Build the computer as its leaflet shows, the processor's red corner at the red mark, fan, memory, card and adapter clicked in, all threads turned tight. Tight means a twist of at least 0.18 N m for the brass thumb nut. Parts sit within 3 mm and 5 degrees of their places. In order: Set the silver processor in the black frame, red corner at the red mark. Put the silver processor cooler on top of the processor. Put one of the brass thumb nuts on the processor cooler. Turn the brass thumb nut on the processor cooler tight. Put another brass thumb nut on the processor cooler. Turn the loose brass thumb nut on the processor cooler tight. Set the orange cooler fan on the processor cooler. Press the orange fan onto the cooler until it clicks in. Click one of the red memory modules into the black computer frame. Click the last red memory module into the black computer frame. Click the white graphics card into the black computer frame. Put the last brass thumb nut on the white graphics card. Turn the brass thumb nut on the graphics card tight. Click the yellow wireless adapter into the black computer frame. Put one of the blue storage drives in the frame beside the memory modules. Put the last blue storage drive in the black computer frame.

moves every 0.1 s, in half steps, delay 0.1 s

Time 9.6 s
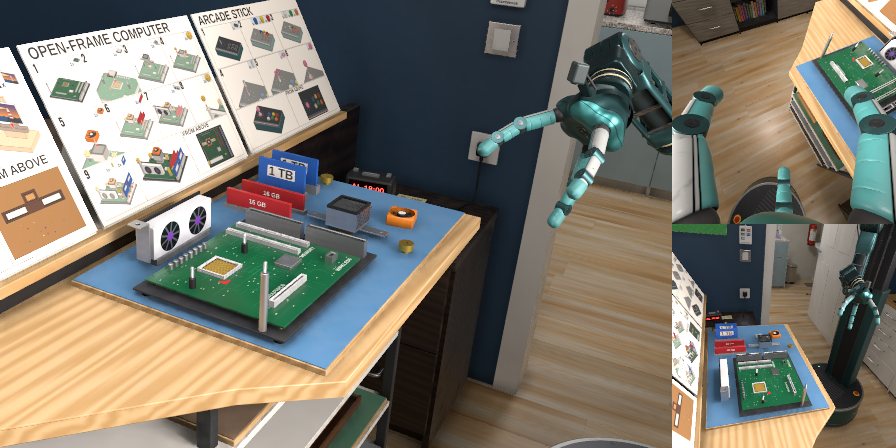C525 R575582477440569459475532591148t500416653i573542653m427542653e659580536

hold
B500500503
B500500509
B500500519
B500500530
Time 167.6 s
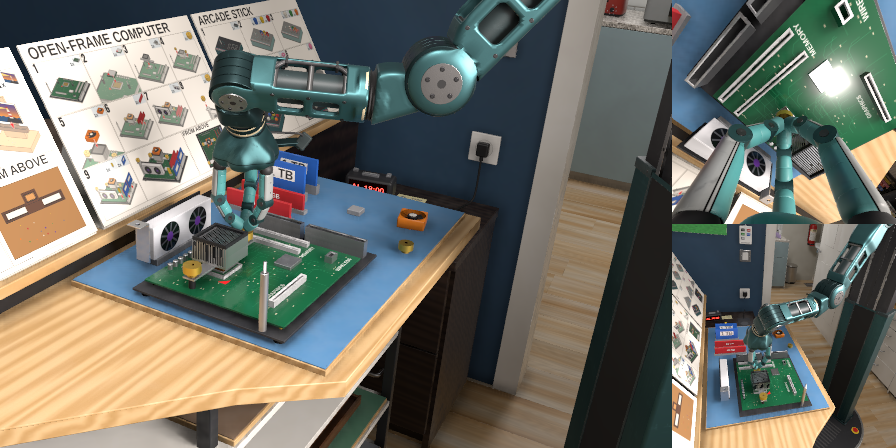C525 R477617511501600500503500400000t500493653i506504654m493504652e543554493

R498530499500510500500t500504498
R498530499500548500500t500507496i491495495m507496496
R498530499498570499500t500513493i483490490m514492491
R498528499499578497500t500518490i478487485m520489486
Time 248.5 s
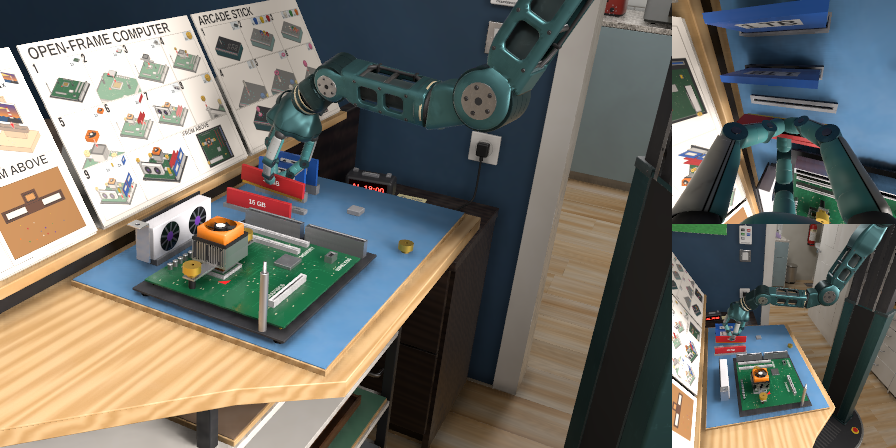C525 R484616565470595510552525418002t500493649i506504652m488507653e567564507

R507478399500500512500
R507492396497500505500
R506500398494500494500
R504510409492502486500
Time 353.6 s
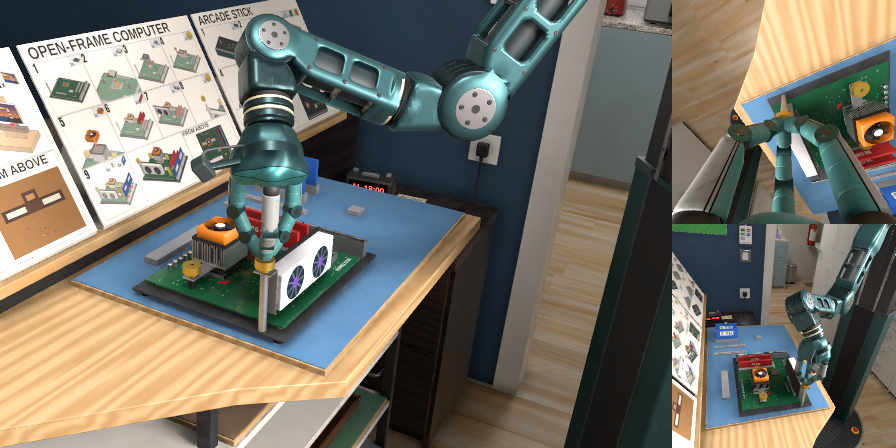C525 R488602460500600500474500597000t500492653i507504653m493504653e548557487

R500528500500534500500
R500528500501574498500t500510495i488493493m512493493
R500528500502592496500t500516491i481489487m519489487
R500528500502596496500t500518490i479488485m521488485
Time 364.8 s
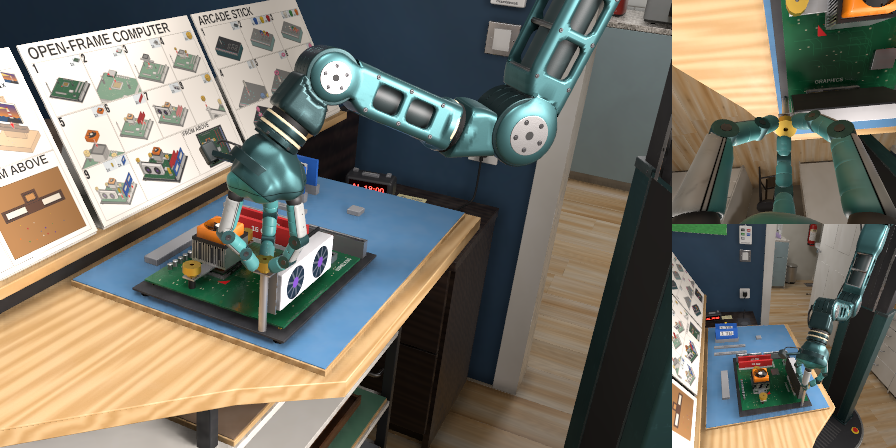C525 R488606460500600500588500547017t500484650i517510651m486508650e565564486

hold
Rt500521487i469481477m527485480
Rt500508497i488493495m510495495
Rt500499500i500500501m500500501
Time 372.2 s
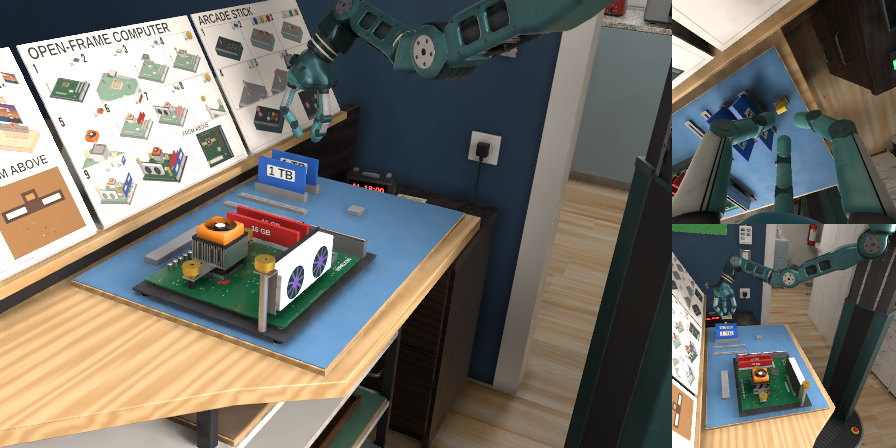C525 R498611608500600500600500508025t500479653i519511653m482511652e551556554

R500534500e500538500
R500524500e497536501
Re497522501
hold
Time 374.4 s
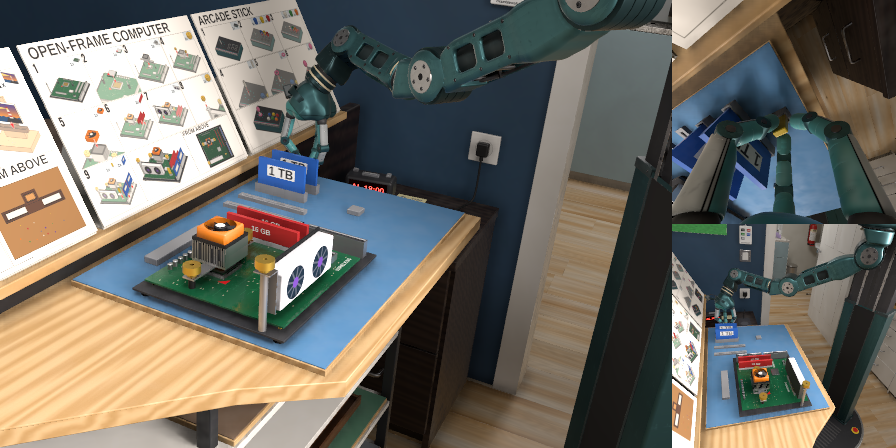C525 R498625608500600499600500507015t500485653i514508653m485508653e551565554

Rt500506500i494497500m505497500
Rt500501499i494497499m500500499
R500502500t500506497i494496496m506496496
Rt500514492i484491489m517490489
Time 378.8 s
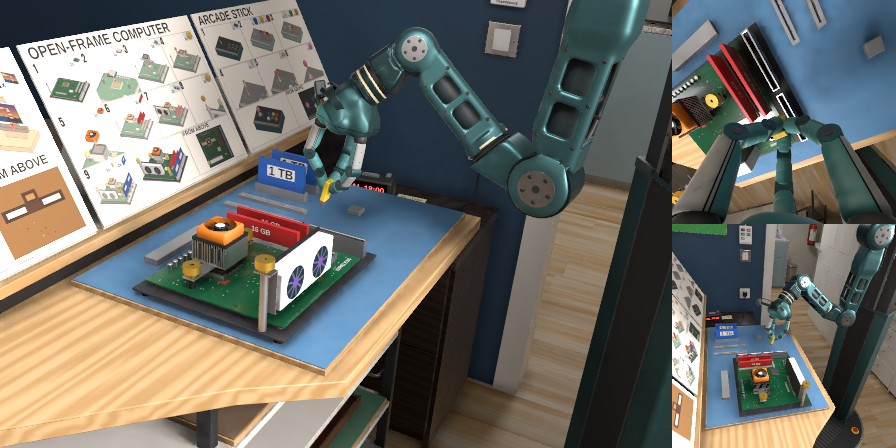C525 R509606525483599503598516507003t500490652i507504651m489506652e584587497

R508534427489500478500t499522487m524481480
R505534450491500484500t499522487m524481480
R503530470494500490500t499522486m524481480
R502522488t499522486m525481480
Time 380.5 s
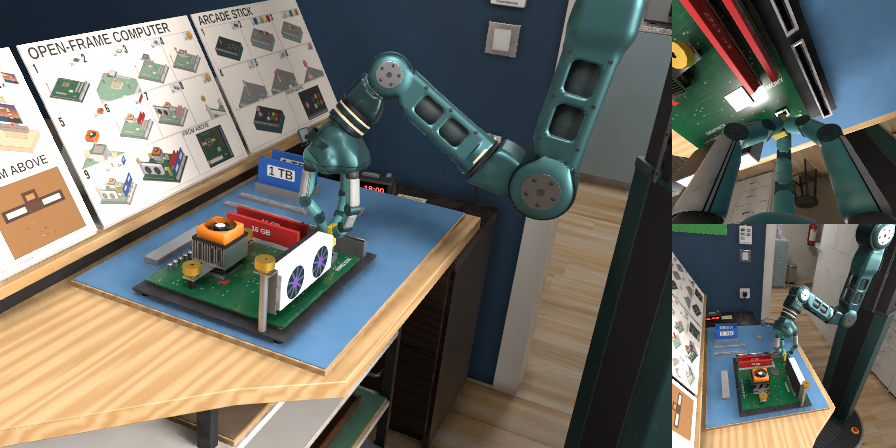C525 R510617511502600492600499508003t500491652i507504651m489506652e583587496

R500514500t498522486i480489486m525480479
R500514500t498521487i481489487m524480480
R500518500t498521487m523480481
R500520500t498521487m523480481
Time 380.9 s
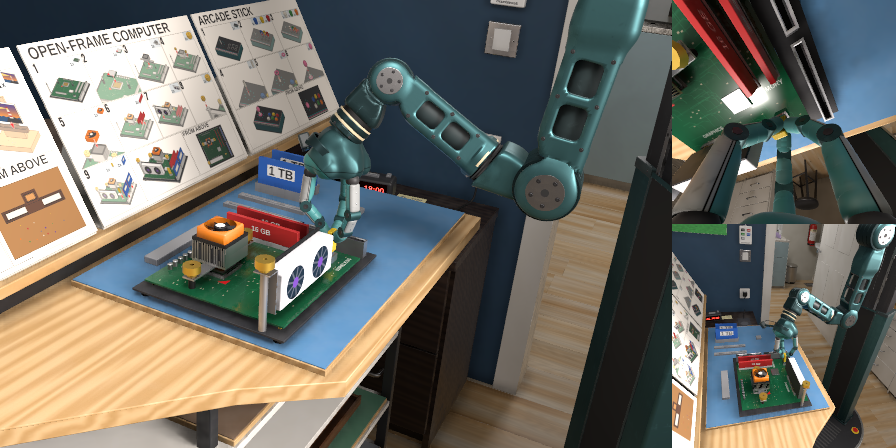C525 R511619511501600492600499508003t500491652i507504651m489506652e584587495

R501524498t498521487m523480481
R501522498t498522486m523480481
R503518499501500498500t500521487i476486481m525485482
R501510498
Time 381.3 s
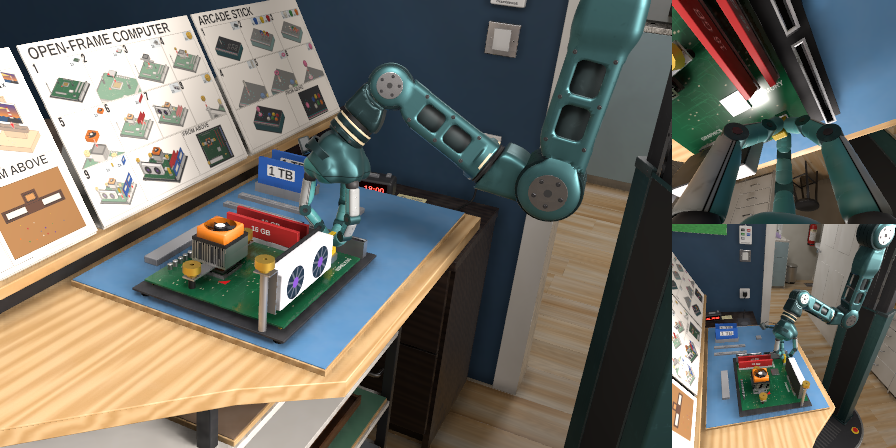C525 R510620511500600492600500508003t500491652i507504651m489506651e585587495

R500498500
R500494500
R500494500
hold
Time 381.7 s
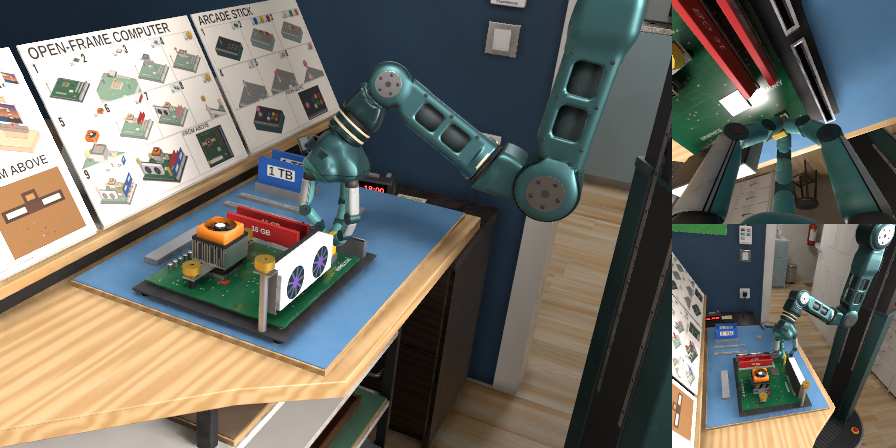C525 R510620510502600492600499508003t500491652i507504651m489506652e584587495

hold
Rt500511494i488493492m514492492
Rt500501500i499500500m501500500
Rt500499500i501500500m499500500
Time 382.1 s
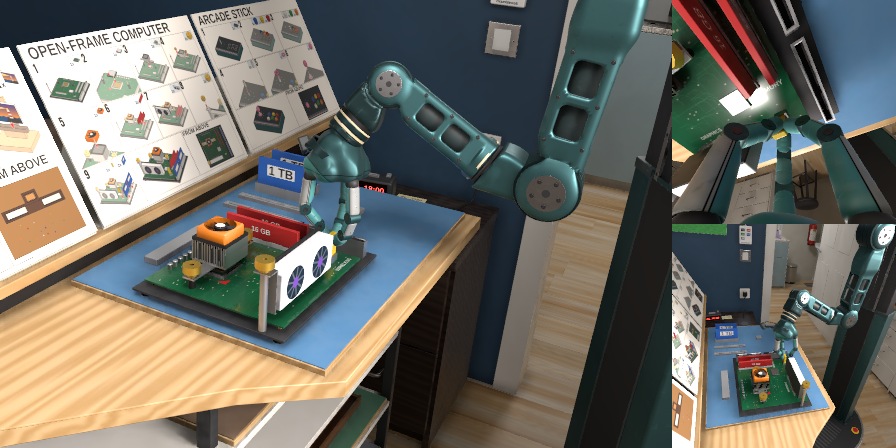C525 R511620510502600492600499508004t500490652i507504651m489507652e584587495

Rt500499500i501501500m499501500
Rt500499499i501501499m499501499
Rt500498499i502501499m499501499
Rt500490499i508505500m493504499
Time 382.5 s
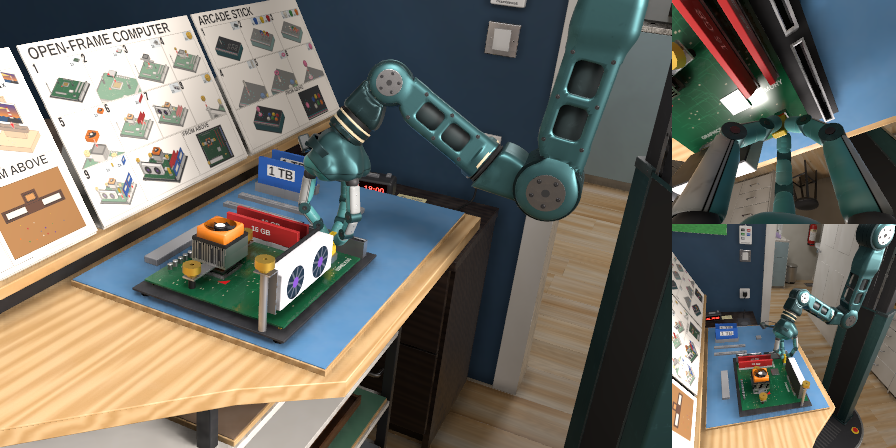C525 R511619511502600492600499508009t500488653i509505651m486508652e584587495

Ri509505501m493504500
Rt500493500m495503500
Rm499500501
hold
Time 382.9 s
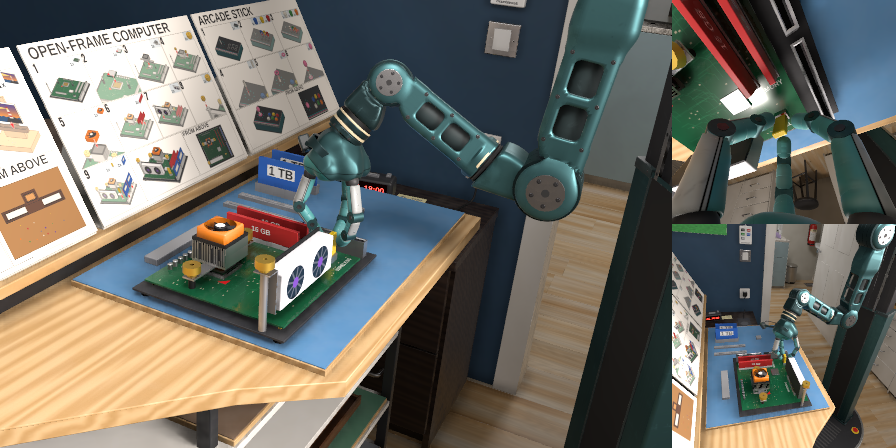C525 R511619510502600492600499508026t500478652i518510652m481511653e584587495

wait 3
R500498500
R500496500
R500488500
R500478500
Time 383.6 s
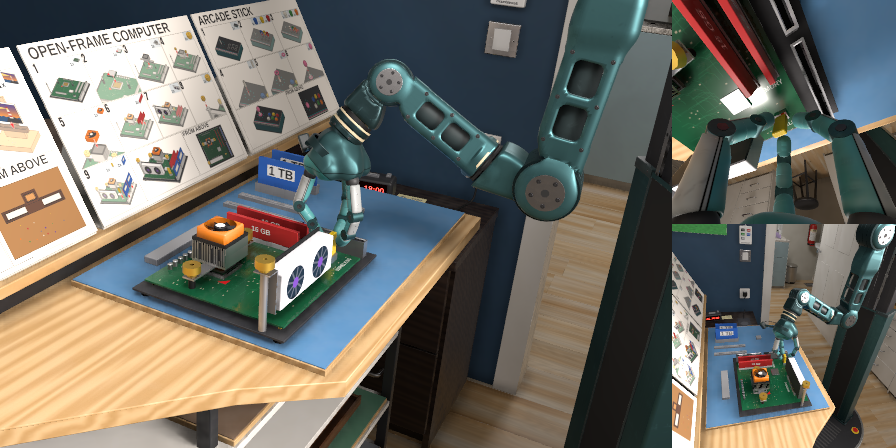C525 R511619510502600492600499508026t500478652i518510652m481511653e584587495

R498470508503498504500
R495464525504490509500
R491466545508484514500i501500500
R488472564511478517500
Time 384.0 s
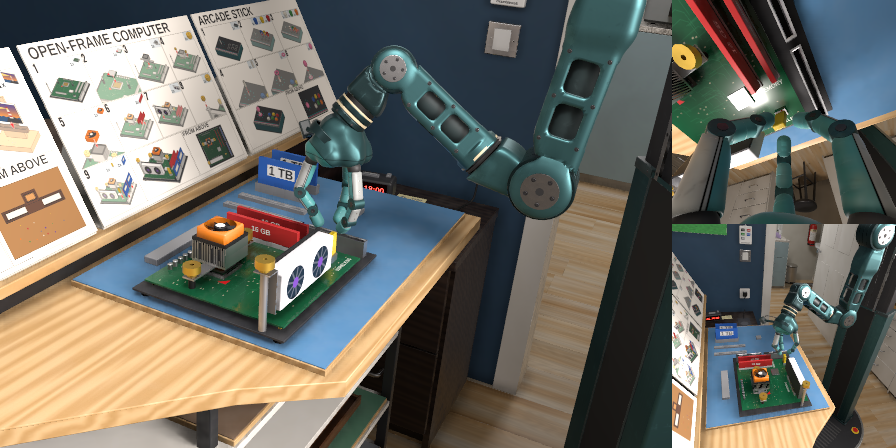C525 R510612514497600495599503513026t500478652i518510652m481511653e582587497

R485478576514474521500
R484482583515472522500
R483486584519472520500
R481490588520472518500
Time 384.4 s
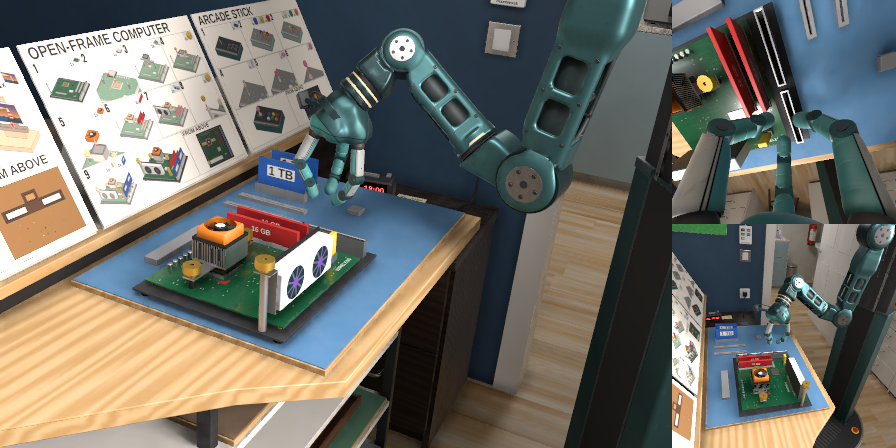C525 R507608528484599502594514529026t500478652i518511652m481511653e580586500

R482494591521472516500
R483496593522472514500
R481498597521470512500
R479498600521468512500
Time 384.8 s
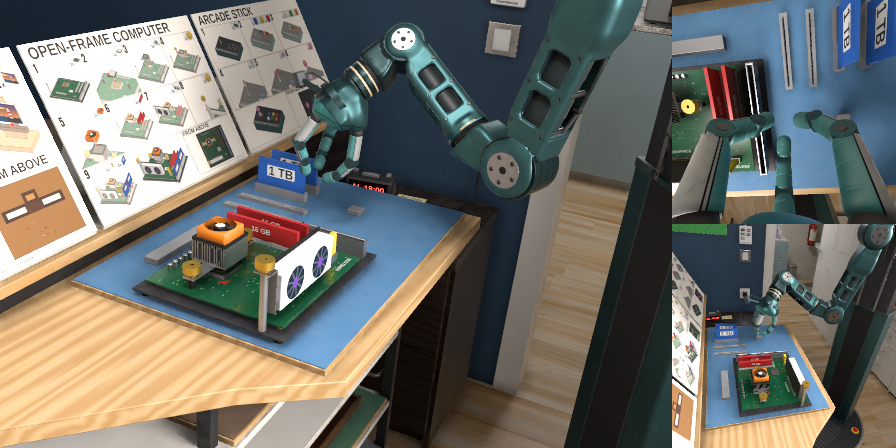C525 R502606550470594513582519553026t500478652i518511652m481511653e574584511

R478500602520468509500
R479504605520466504500
R477506608519466503500
R477510608515466501500
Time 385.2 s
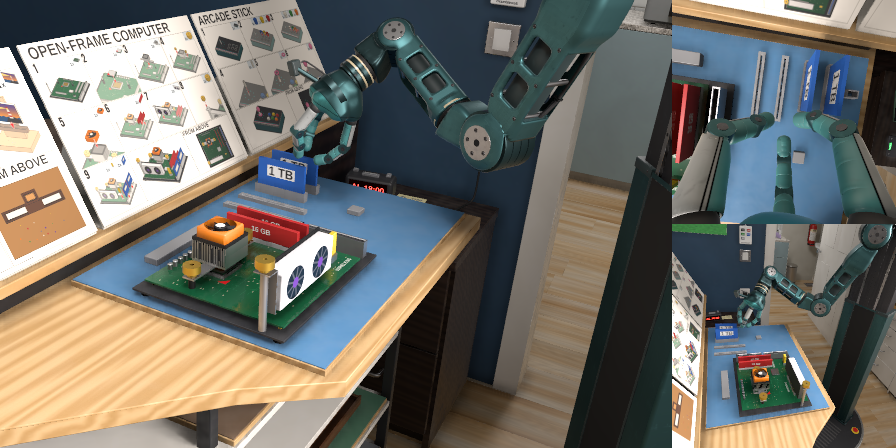C525 R498606570462591517568515572026t500478652i518511652m481511653e569579523

R480514599513468501500
R484516583512474500500
R488518560509480500500
R491516536507486499500
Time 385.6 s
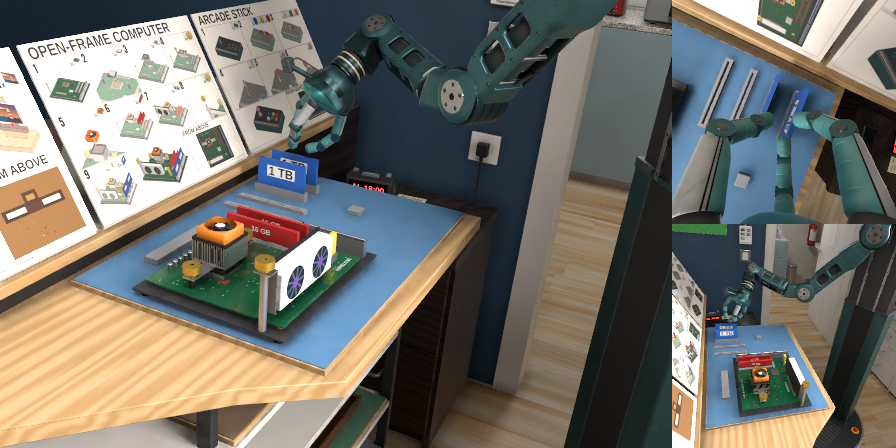C525 R494609591457589516550508586026t500478652i518511652m481511653e561567540

R497514519
R500510509501498498500
R501506503
hold
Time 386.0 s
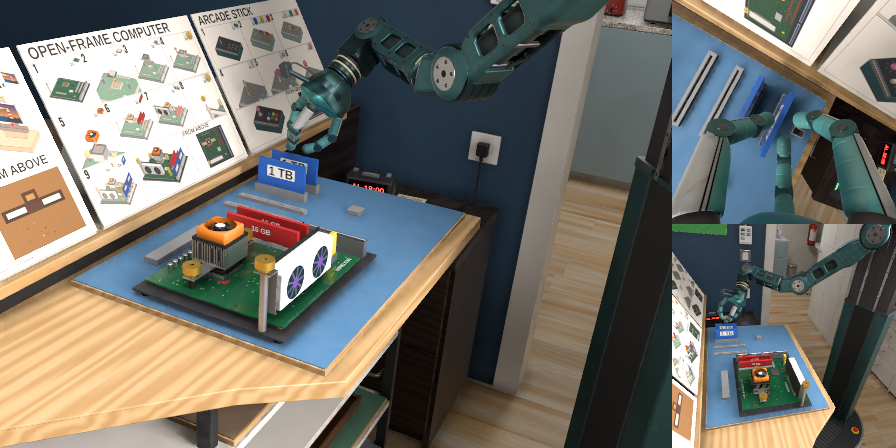C525 R492612596456589516544505590026t500478652i518511652m481511653e559561546

hold
hold
R500510500501500503500
R500520500
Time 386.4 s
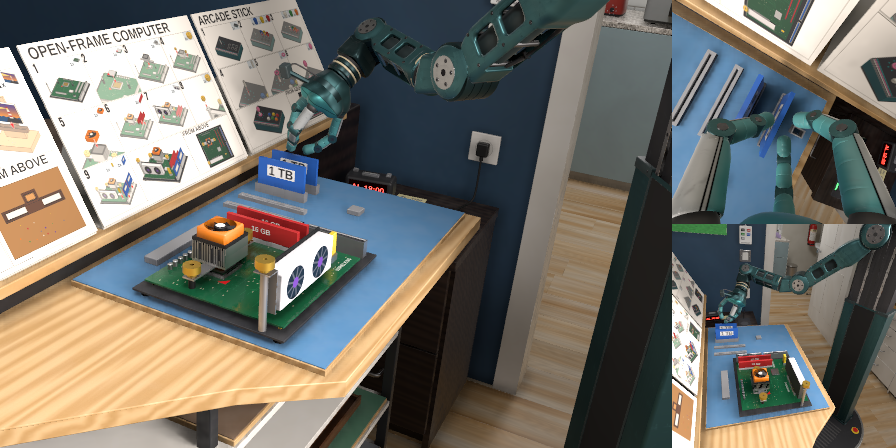C525 R492613596456588516544505590026t500478652i518511652m481511653e559561546

R500526500
R500528500
R500524500
R500516500
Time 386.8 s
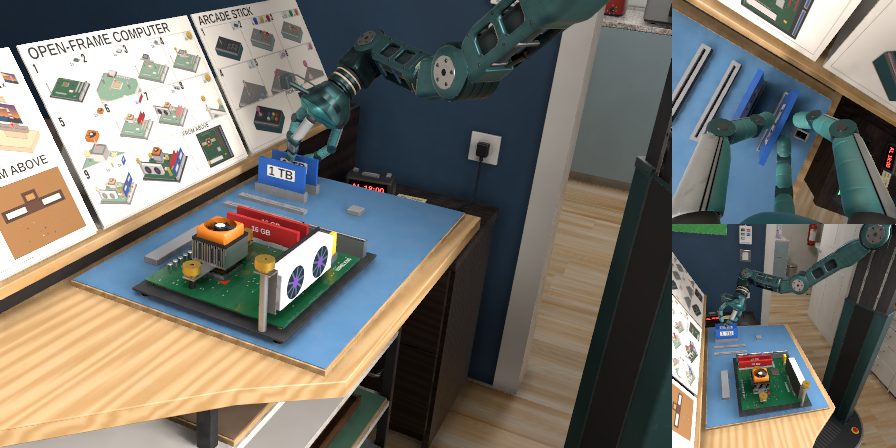C525 R492618596455588516543506590026t500478652i518511652m481511653e559561546

R500508500
hold
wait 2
Rt500504500i496498500m505497500
hold
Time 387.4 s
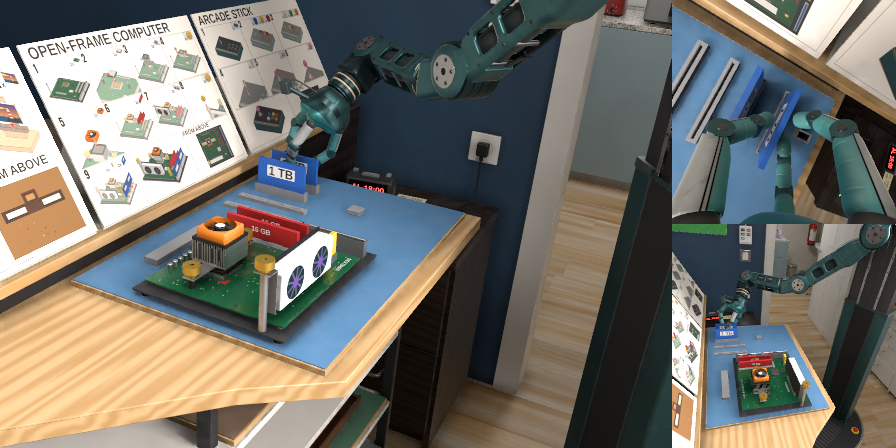C525 R492620596455588516544505590026t500478652i518511652m481511653e559561546

Rt500504500i496498500
Rt500504500i496498500m505497499
Rt500504500i496498500m505497499
Rt500504500i496498500m505497500
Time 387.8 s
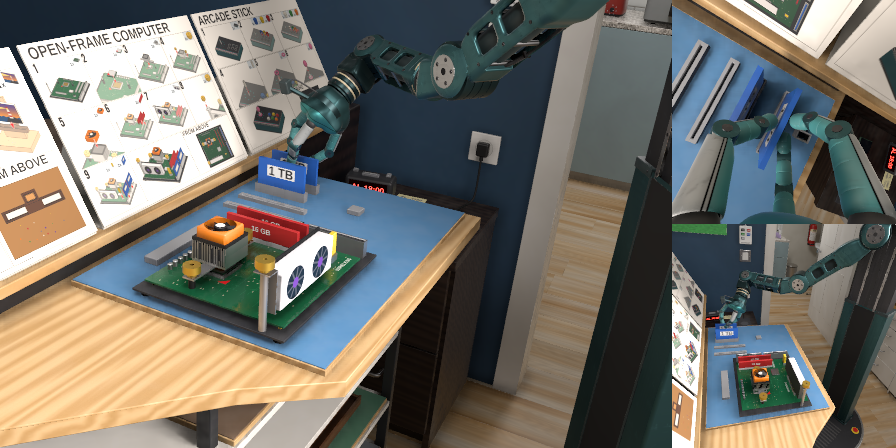C525 R492620596455588516544505590016t500483652i514508652m486508653e559561546

Rt500504500i496498500m504498500
Rt500499500i496497500m504497500
Ri495497500m505497500
Ri500500499m506497499
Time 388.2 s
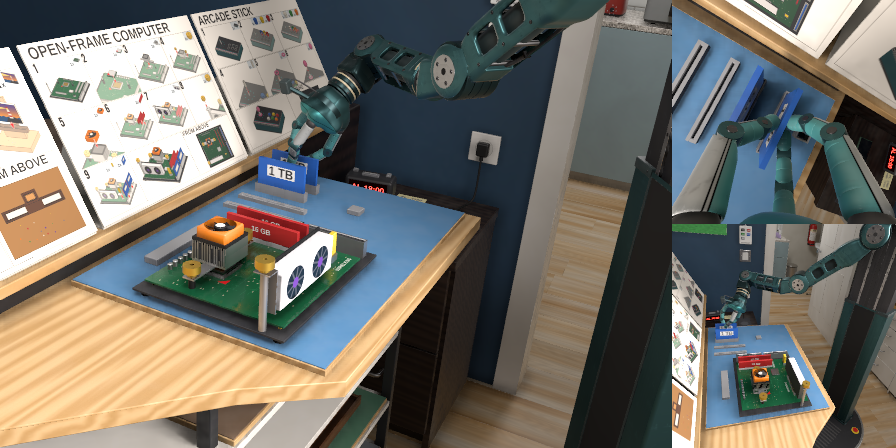C525 R493620596455588516544505590009t500484653i510506653m490506653e559561546

Rt500502499i498499499m502499498
Rt500509497i492495495m509495494
Rt500515493i484491490m515491489
Rt500518491i481489487m520489486
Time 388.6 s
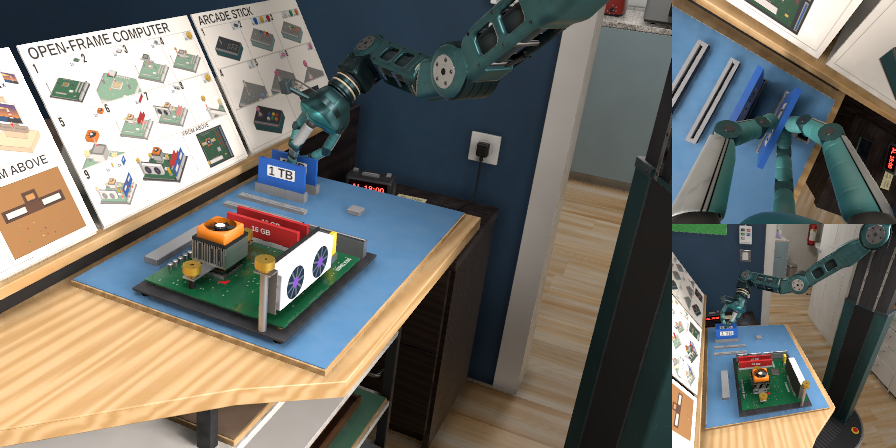C525 R492620596455588516544505590005t500484653i508504652m493504652e559561546

hold
hold
R500486500
R500470500
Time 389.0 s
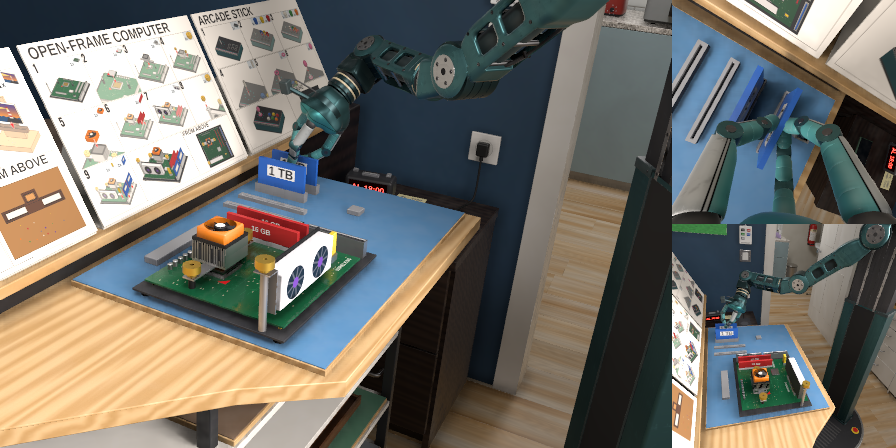C525 R492619596456588516544505590002t500485652i506503651m494503652e559561546

R500452496
R500438488502502501500
R497428469504504502500
R494424444504504502500
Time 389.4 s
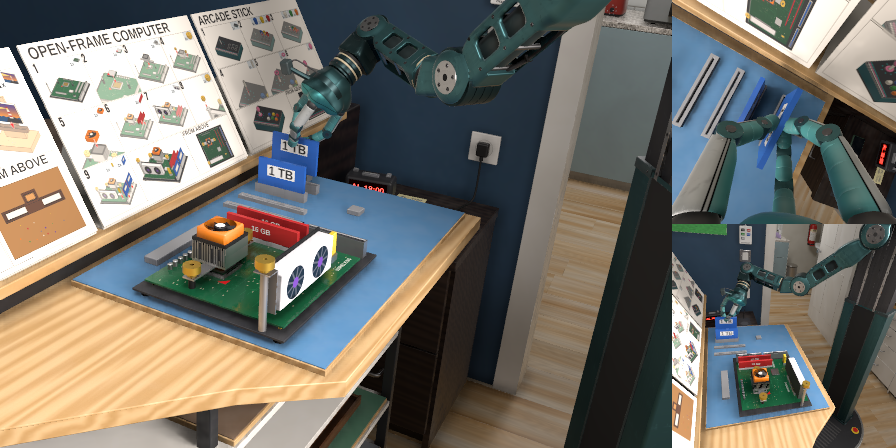C525 R492608595455588518545505589002t500485652i506503651m494503652e560563545

R493438421
R492458407
R490480398498500499500
R491496397496498498500
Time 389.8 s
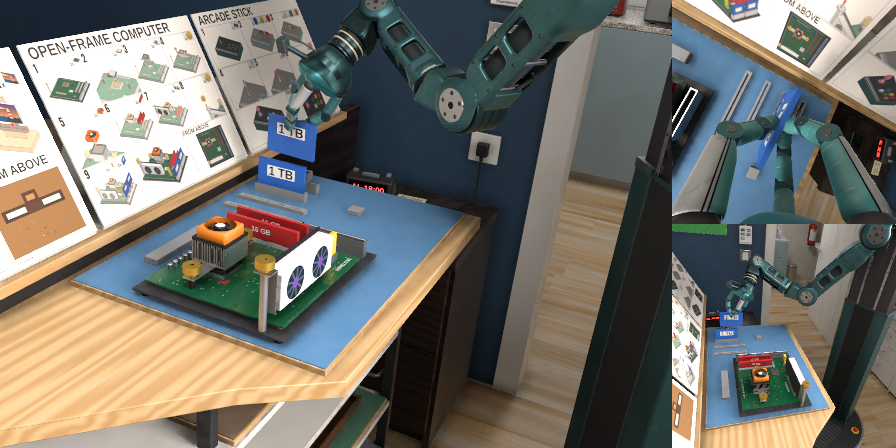C525 R491596575455587519546504589002t500485652i506503651m494503652e561573531

R491508397
R491514397498498499500
R490520398497498501500
R489526403
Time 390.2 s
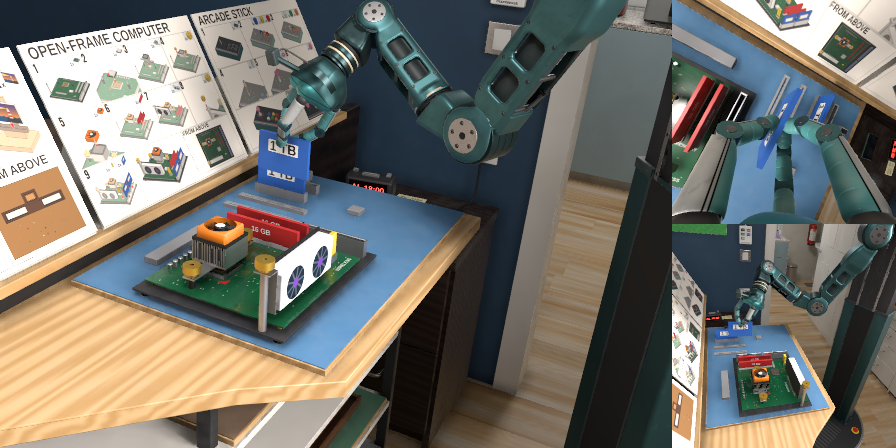C525 R488599553456588518545505589002t500485652i506503651m494503652e564579518

R491532420
R494534440
R497530464
R499526481
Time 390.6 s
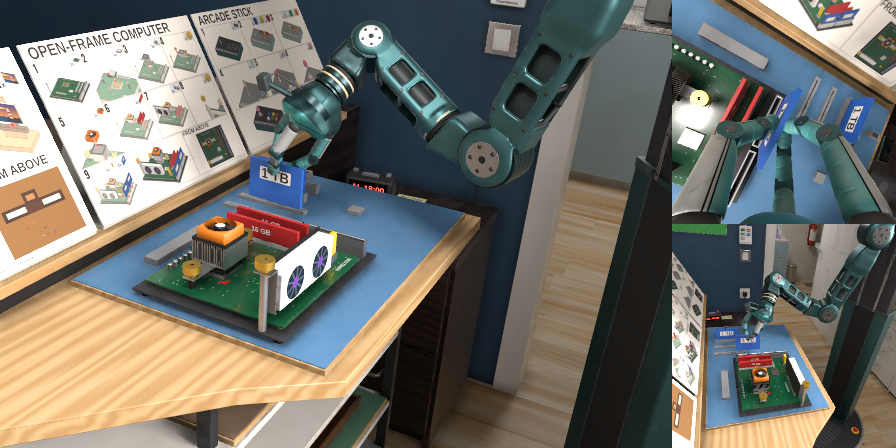C525 R487605540456588517545505589002t500485652i506503651m494503651e568583510

R500518491
R500510496
hold
hold
